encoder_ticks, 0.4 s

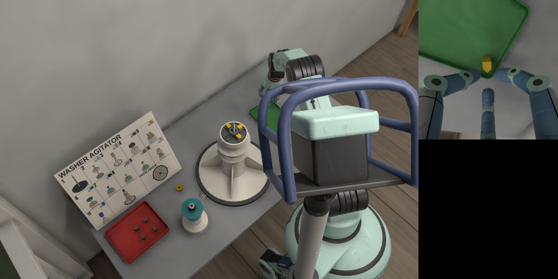R joints 33 61 70 10 38 -27, 520 -347 48, 9 -2 -100, 97 -22 9, 25, tips 0 -21 147, 18 10 147, -18 10 147. Torso joints 286. Base. Camera -125 540 1463, 41 -33 -85, -69 -73 -5
2423,2746,2846,2159,2479,1737,25,0,-21,147,18,10,147,-18,10,147,286,0,0,2048

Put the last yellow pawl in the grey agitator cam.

2408,2772,2812,2105,2503,1786,25,0,-20,146,18,10,147,-18,10,147,286,0,0,2048
